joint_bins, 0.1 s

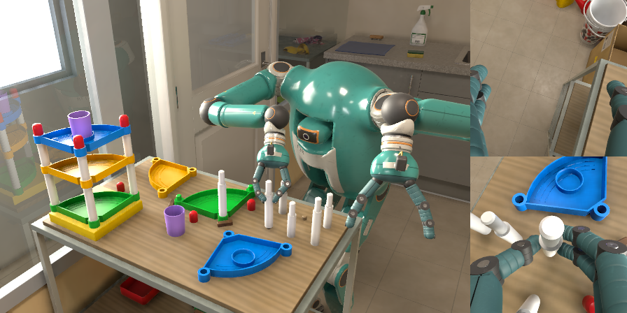R joints 99 24 -61 104 48 -80 147, 499 161 113, 51 43 -74, 64 -77 0, 13, tips 0 -15 145, 12 14 147, -12 16 146. L joints 77 101 -37 96 -103 85 -37, 538 538 240, 46 33 -82, 57 -82 0, 126, tips 0 75 145, 12 -74 147, -12 -74 147. Torso joints 428. Base. Camera 1225 903 759, -57 -69 -45, -77 64 -2

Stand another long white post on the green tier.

132 129 133 129 132 121 130 1 128 128 128 128 128 128 128 128 128 128 128 128 128 128 128 128 255 128 128 128 128 128 128 128 128 128 128 128 128 128
